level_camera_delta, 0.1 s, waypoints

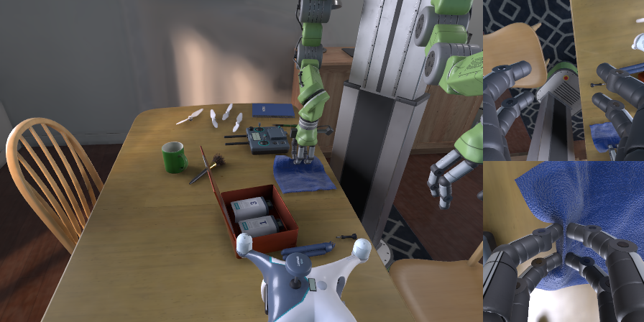R 212 618 965, -3 99 16, 12 16 -98, 0, tips 18 -7 146, 18 9 146, -18 8 147, -18 -9 147. L 415 381 461, -1 100 0, -100 -1 10, 67, tips 18 41 146, 18 -41 147, -18 -42 147, -18 42 146. Camera 672, 0 54 84, 100 0 0

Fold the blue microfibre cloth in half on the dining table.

R510485465531492504499t500529480i500460472m500458469r500541470 L500501499500501500501t500500500i500500500m500500500r500500500
